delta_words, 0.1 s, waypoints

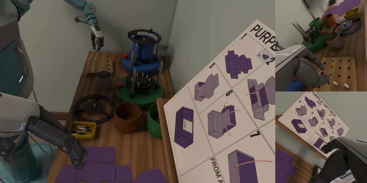R -113 265 161, 29 96 -3, 95 -29 -11, 96, tips 15 -12 123, 21 106 124, 4 106 125. L -198 577 1097, -9 99 -11, -76 0 65, 8, tips 15 -30 124, 15 -63 125, 6 -44 74. Base. Camera 710, 6 63 77, 100 -10 0

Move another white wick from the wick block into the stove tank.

R right 0 tipaway 0 L left 9 down 6 away 6 cw 1 tipleft 1t500500500i500499499m500500499 B500500500
